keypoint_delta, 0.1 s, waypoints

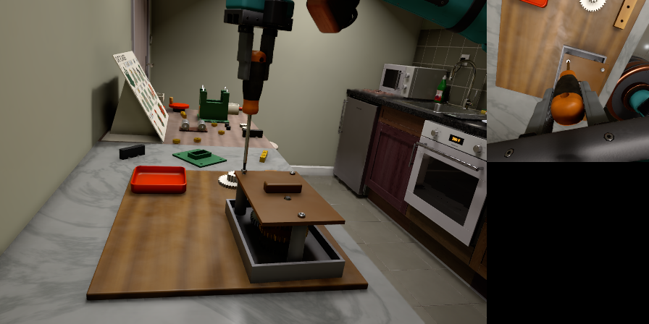R 21 41 605, -1 100 1, 76 0 65, 33. Camera 334, 3 32 95, 100 -9 0

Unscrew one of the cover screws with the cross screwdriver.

R499492499501501523503500481
